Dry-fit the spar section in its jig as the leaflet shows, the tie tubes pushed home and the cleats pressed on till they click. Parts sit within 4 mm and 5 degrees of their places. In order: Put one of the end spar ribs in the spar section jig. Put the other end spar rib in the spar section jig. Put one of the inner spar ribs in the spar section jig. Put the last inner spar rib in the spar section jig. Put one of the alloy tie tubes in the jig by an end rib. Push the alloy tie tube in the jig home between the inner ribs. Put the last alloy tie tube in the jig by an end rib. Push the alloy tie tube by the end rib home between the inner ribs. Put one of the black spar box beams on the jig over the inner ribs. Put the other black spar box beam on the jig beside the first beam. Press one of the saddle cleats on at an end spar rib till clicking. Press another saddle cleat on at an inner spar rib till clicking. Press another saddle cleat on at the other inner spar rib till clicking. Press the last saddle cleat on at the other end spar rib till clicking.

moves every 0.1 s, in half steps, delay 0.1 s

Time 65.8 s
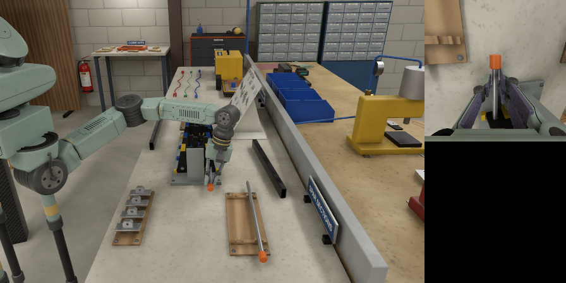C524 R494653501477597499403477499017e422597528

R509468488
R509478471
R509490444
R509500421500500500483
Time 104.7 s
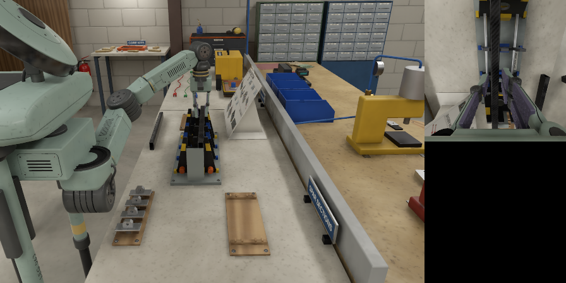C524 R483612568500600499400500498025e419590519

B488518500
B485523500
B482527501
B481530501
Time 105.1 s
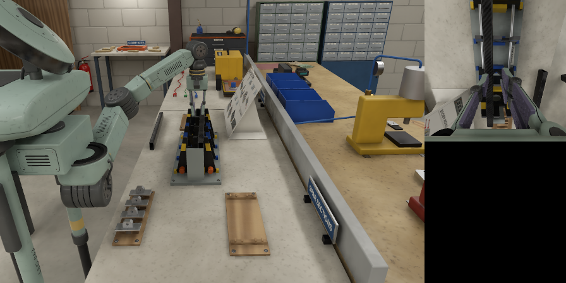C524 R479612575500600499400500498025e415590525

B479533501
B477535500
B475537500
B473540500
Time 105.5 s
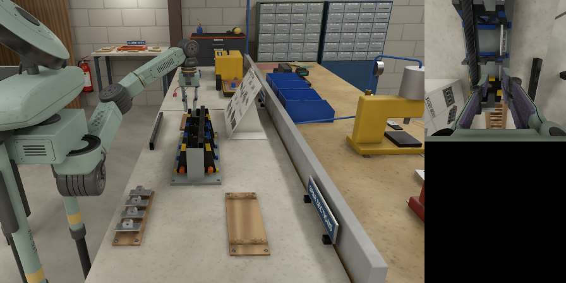C524 R469612589500600499400500498025e405590539

B472543501
B471544501
B471545501
B471544501
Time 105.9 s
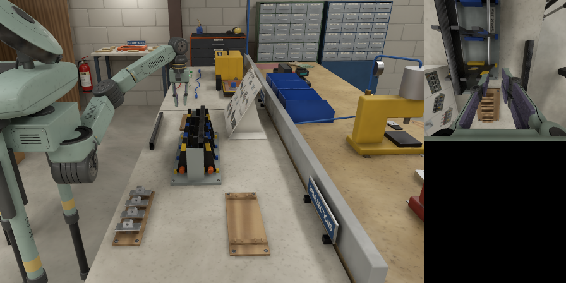C524 R455612610500600499400500498025e390590562

B471543501
B471544500
B472543500
B473541501
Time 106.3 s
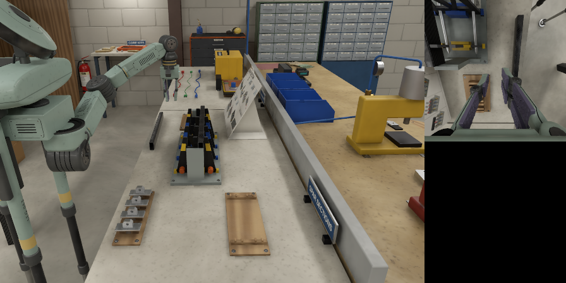C524 R442612628500600499400500498025e377590580

B474539501
B476537500
B478534500
B480531501
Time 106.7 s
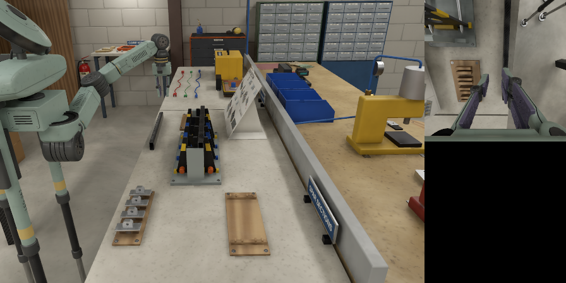C524 R433612643500600499400500498025e369590592

B483526501
B485522500
B488519500
B490515500
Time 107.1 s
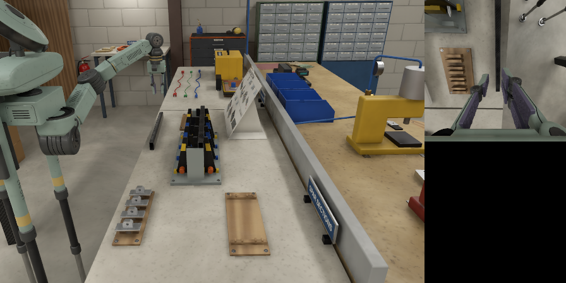C524 R425612655500600499400500497025e361590604

B494510500
B497505500
hold
hold
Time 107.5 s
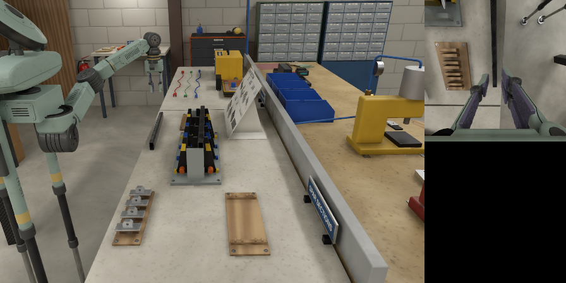C524 R421612659500600499400500497025e358590609

hold
hold
hold
R502514486500500500508e483498500
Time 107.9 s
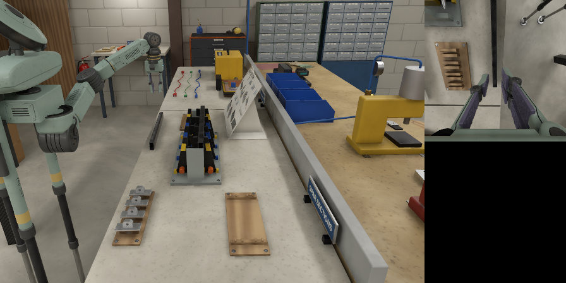C524 R422612659500600499400500497025e358590609

R502532469e461500501
R502554449e441504501
R502570432500498500500e433508500
R503578423e438518501
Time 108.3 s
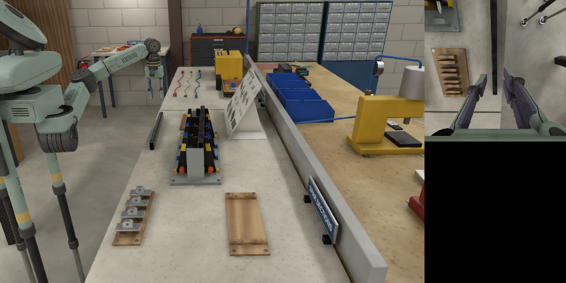C524 R422621651500600500400500497033e351590609

R504574428499498498500
R504558445
R503538463
R501518482
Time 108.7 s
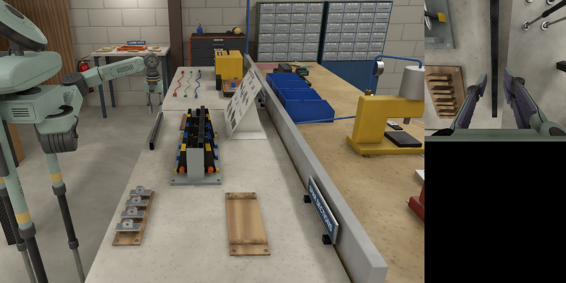C524 R423634638500600500400500496033e340594609

R500510490
hold
hold
hold
hold
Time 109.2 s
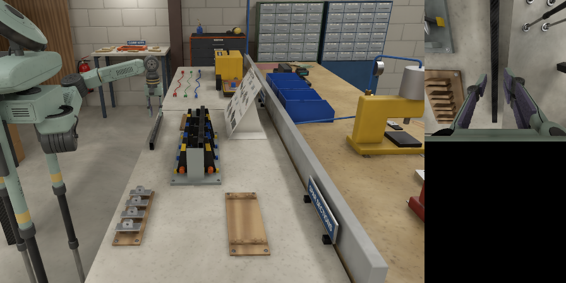C524 R423636636500600500400500496033e339595609

hold
R502516499
R502532499
R502544499
R502548499
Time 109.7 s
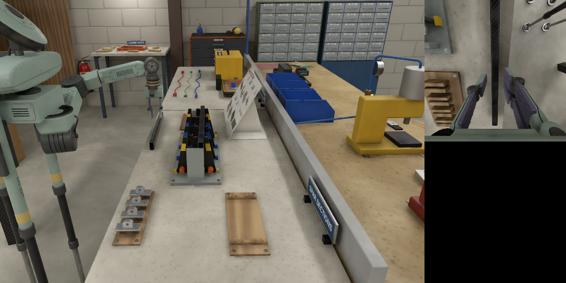C524 R423639636500600500400500496033e339597610

R500552500
R500550500
R500546500
R500534500503500500500
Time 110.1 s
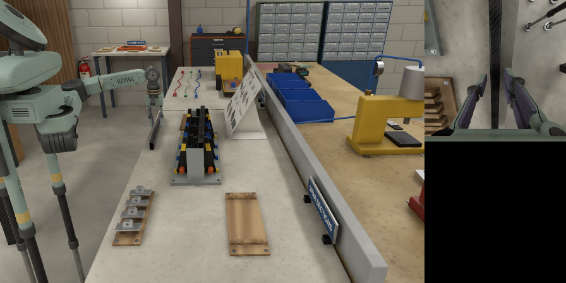C524 R423650636500600499400500496033e337602611

R500518500
R500506500
hold
R500500500500498500467
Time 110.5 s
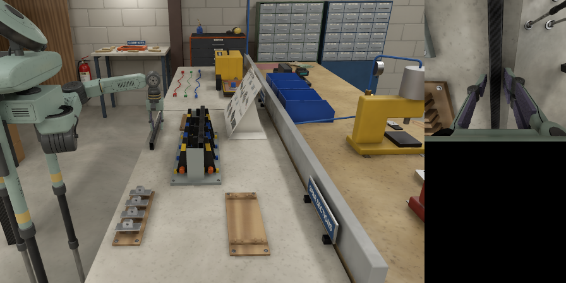C524 R423655636500600501400500496033e337604611

hold
hold
hold
hold
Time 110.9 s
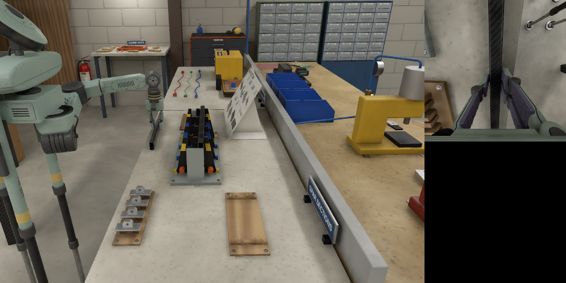C524 R423655636500600501400500495020e337604611

hold
hold
hold
hold
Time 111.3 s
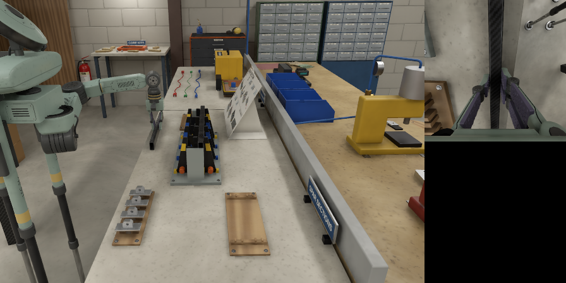C524 R423655636500600501400500495019e337604611

hold
R504482495
R511464485
R528448464500502500500
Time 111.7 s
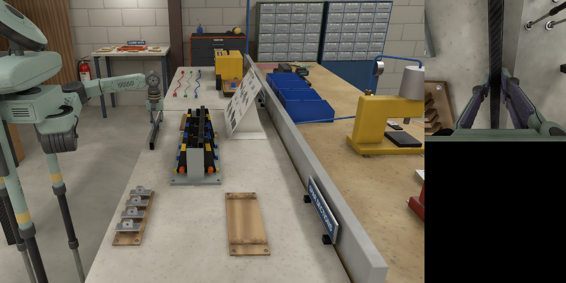C524 R423654636500600501400500495019e337604611

R543440444
R550436433
R552438429
R553438427
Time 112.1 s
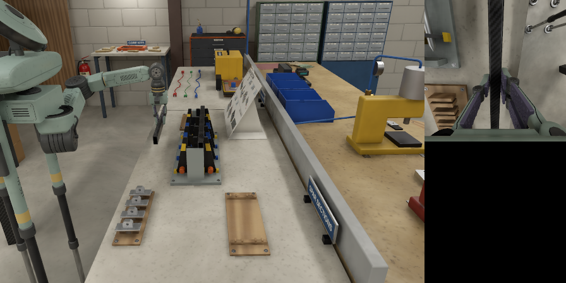C524 R431642625500600501400500496019e344597610

R553438427
R554436428499502498500
R554436428
R554436428e564470485
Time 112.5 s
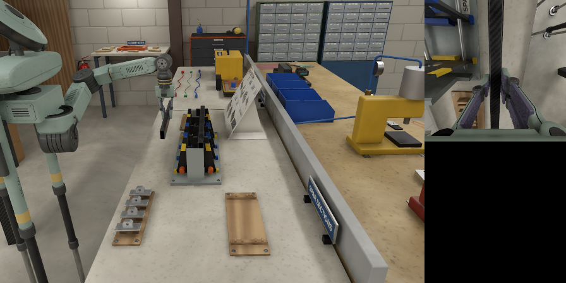C524 R442629610500600501400500496019e355589608

R552438429e568478485
R556444424500502500500e574484483
R556452424
R561462418
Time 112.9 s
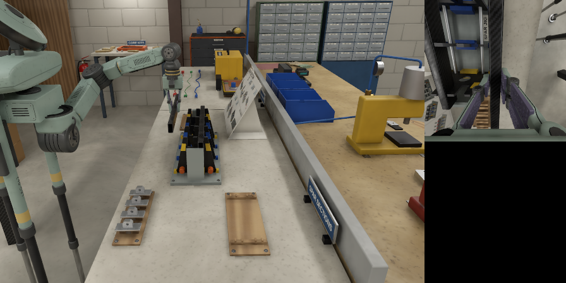C524 R454616595500600500400500497019e369584605

R561478418
R561490418500502500500
R558498423
R541504445
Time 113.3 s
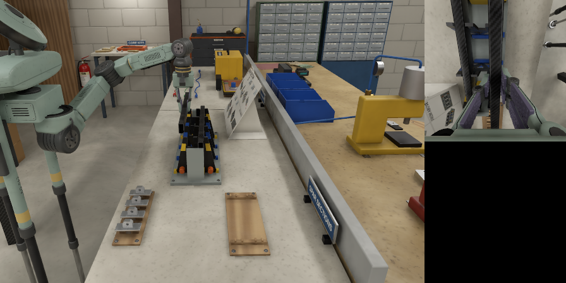C524 R467610577499600501400499498019e385579598

R524506465
R511506485
R505502494
R502500499
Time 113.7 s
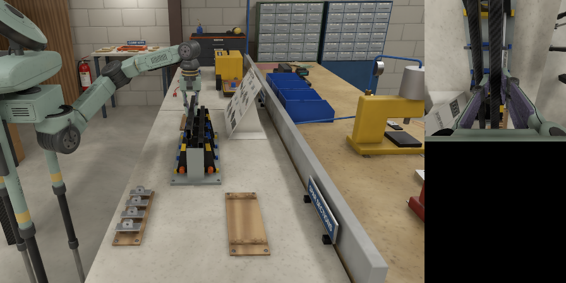C524 R473611568499600501400499498019e392579594

hold
R500500500
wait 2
R500506500
R500514500499500498500
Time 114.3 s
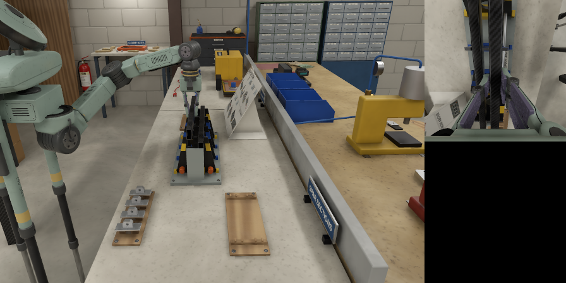C524 R474612568500600500400500498019e392579594

R500518500
R498520501
R500522500
R500524500
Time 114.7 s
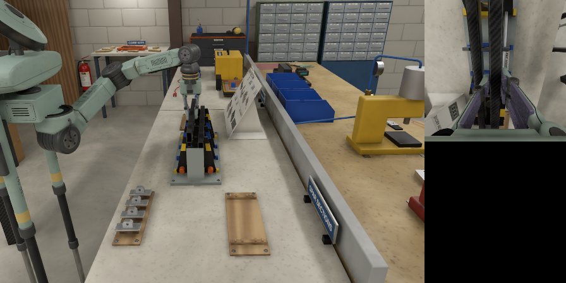C524 R473616568500600500400500498019e391582596

R500526500
R500526500
R500524500
R500520500
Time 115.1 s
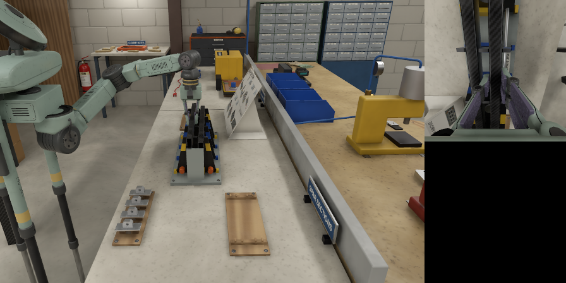C524 R474621568500600500400500498019e391584597

R500512500
R500504500
hold
hold
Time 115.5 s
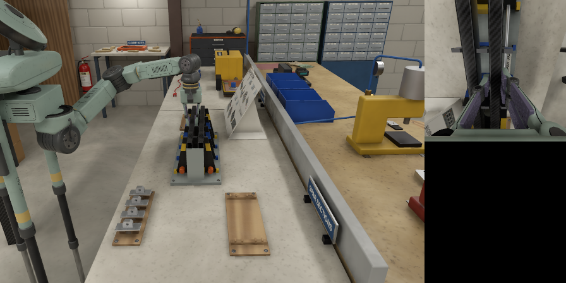C524 R474624568500600500400500498019e391585598

R500500500498500501510
R500500500498500501506
hold
hold
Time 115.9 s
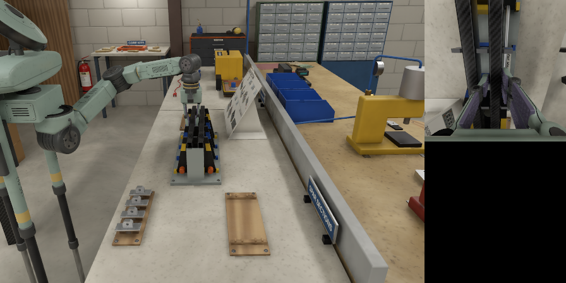C524 R474624568500600500400500498025e391585598

R500498500
R500482500
R499464498
R493454488502494499500
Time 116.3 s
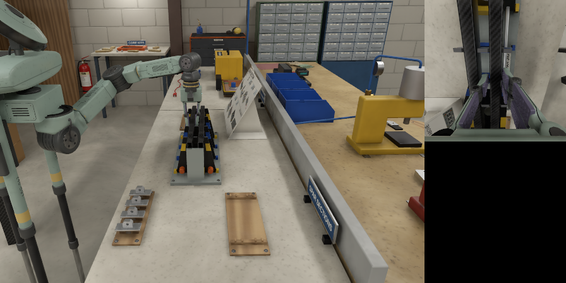C524 R473620568500600500400500498025e391583597

R486456471500484500500
R474470445500470500500
R464488424500460500500e491480492
R457498410500452500500e496490495
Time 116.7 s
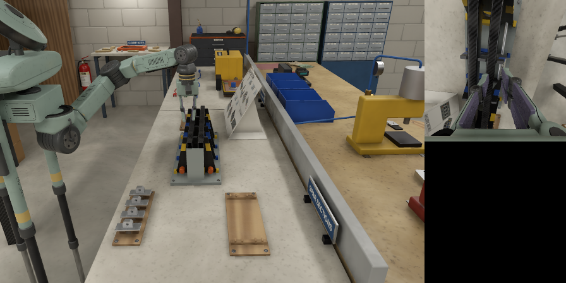C524 R470614559500600500402500483025e391579595

R456502406500448500500e505500496
R455510404500448500500e511502495
R456518406498450501500e518506494
R456528406498450501500e525512494
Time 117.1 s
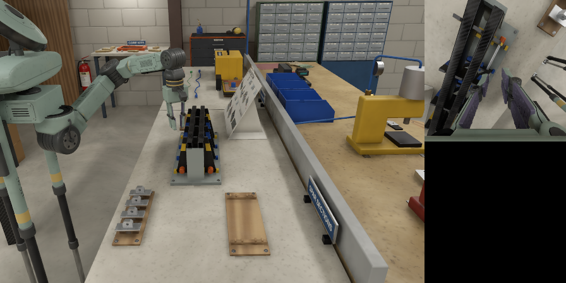C524 R459616537501600501417501444025e392578593

R458534412498450501500e534522495
R457540408497450500500e535516490
R458540409497450500500e538514484
R457540410498450501500e548520477
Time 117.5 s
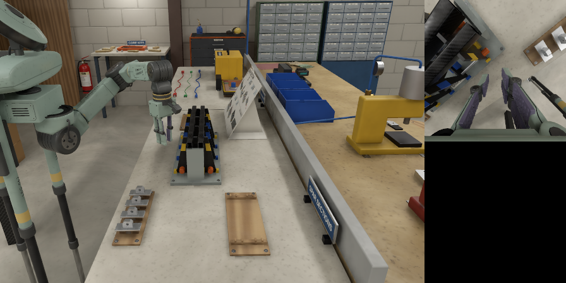C524 R450624518501600500442501418025e399580591

R458540412498452501500e554522473
R457540410498450501500e558522465
R458538412498450501500e554510458
R460538415500452500500e556512454
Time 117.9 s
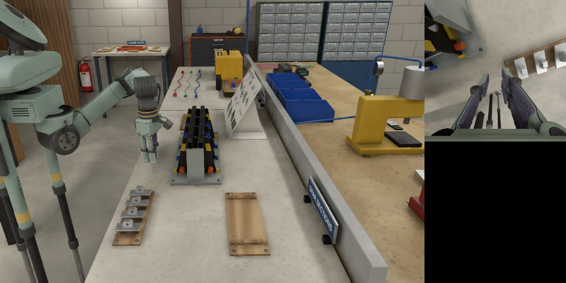C524 R440632499500600500475500403025e411584583

R462534421499456498500e558518450
R469528438498466501500e549526459
R480518460498478501500e530516473
R490508480498488501500
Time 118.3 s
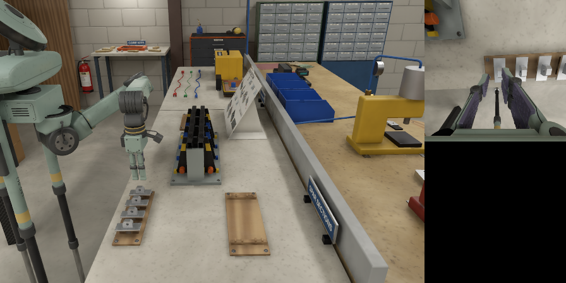C524 R434638486500600501499501400025e421587574

R496502491
hold
hold
hold
R500500500
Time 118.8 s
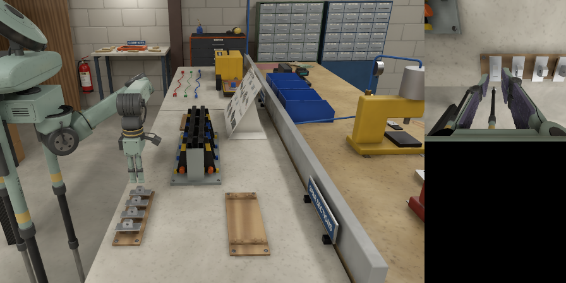C524 R433638485500600500501500400025e421587574

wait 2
R500514500
R500530500499498498500
R500542500
R502544499
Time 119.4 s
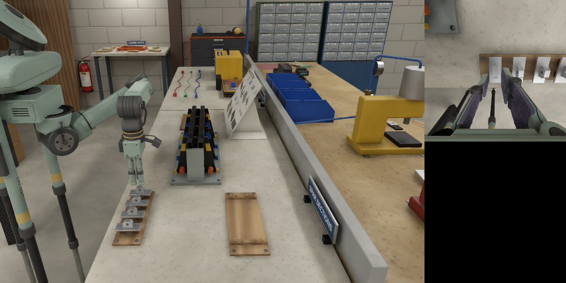C524 R433641485500600500502500400025e421588574

R500540500
R500530500
R500518500
R500506500
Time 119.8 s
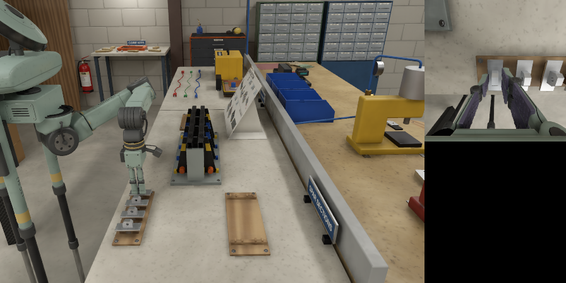C524 R434650485500600500502500400025e423592574

hold
R500500500500500500490
R500500500500500500490
R500500500500500500490
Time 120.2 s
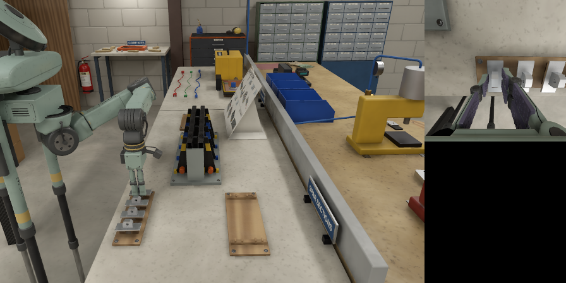C524 R434650484501600499502499400024e423592575

R500500500500500500482
hold
hold
hold
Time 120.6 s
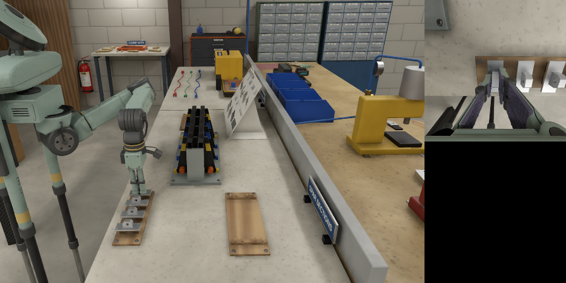C524 R434651484501600499502499400012e423592574

hold
hold
hold
hold
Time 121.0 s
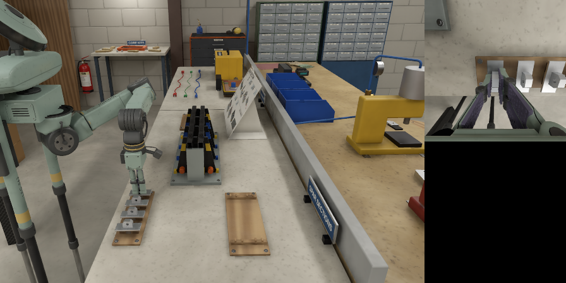C524 R434651484501600499502499400011e423592574

hold
R500480500
R501462504
R507454522
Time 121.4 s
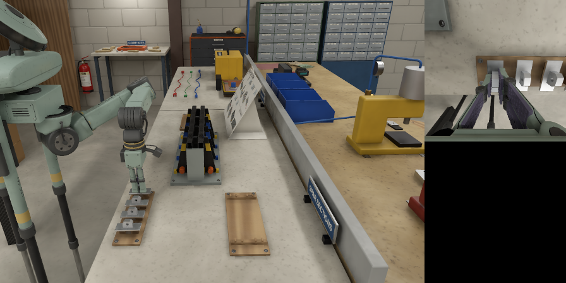C524 R434648484500600499502499400011e422591574

R515452544
R524452567e463504544
R530452585e455510553
R533452592e452512553
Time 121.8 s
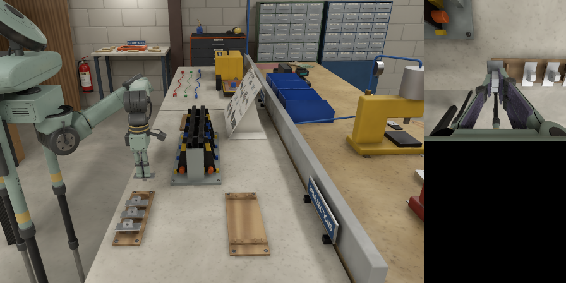C524 R438636498501600499502499400011e414590584

R533450592
R534450594
R534452594e443482534
R534456594e438472531
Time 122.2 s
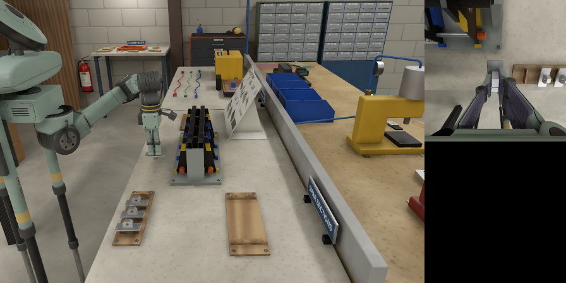C524 R445626518500600499502499400011e403591594

R534454597
R535456598
R534460594e457474512
R534460594e458468506
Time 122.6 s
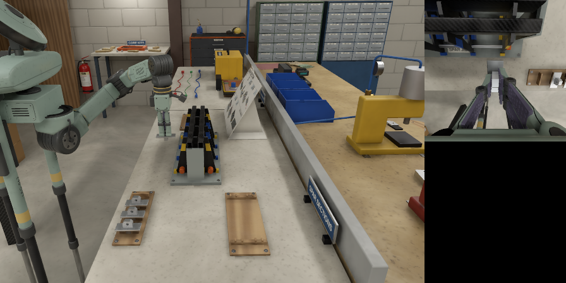C524 R452618535500600499502499400011e395589598

R534458597
R536470600
R538482599
R536492600e481484501
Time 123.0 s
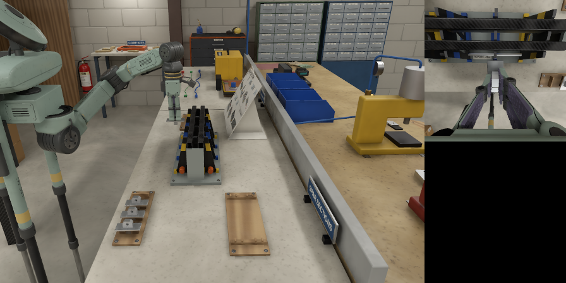C524 R460610559500600499502499400011e388586600

R537498604e484482499
R537500604
R540502605
R537502602
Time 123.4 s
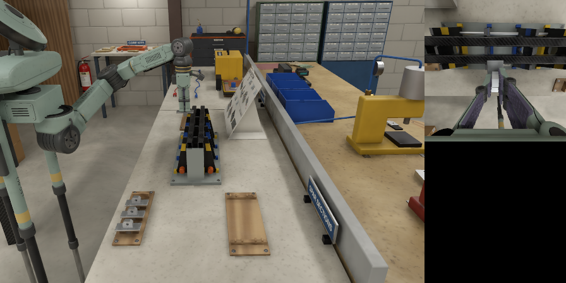C524 R468609582500600499502499400011e387584600

R537502602
R538502599
R536502593
R527506567
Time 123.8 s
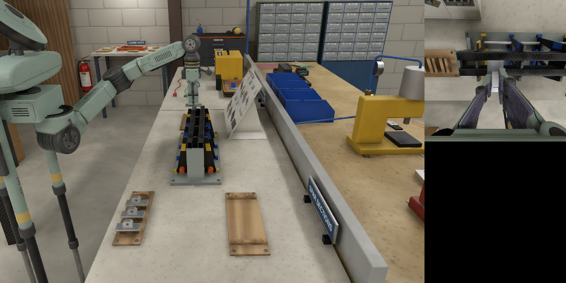C524 R475610603500600498502498400011e393585597

R519506543
R511506522
R506504508
R502502503
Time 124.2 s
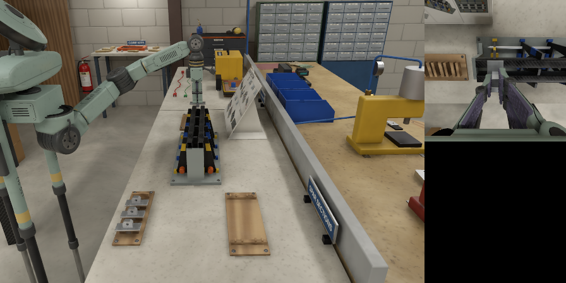C524 R478611609501600499502499400011e396586596

hold
hold
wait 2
R502510499
R502522499501502502500
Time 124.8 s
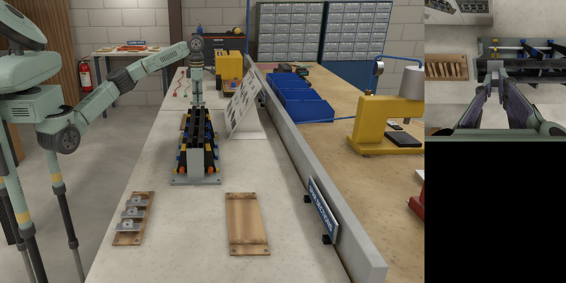C524 R478611609501600500502500400011e396586596

R500528500
R499526498
R499526498
R500526500
